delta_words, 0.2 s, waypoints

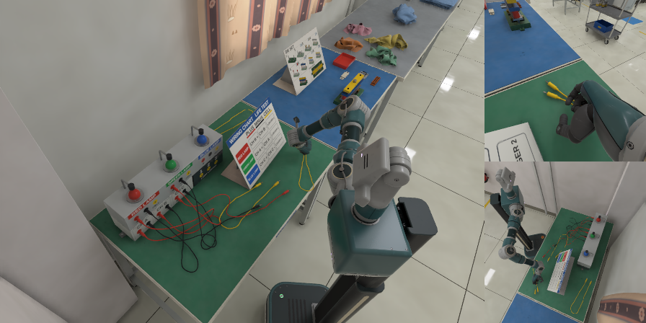R 360 1203 1153, -21 85 48, 98 19 9, 10, tips 17 29 106, 17 65 108, 7 43 74, -10 40 66, -21 40 59. Base. Camera 1249, 4 76 65, 100 -5 0

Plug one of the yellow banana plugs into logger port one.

R right 19 down 10 away 34 tipnear 2 cw 4 tipright 9 close 1t499500500i500499500m500500500r500500499l499500499 B500500500
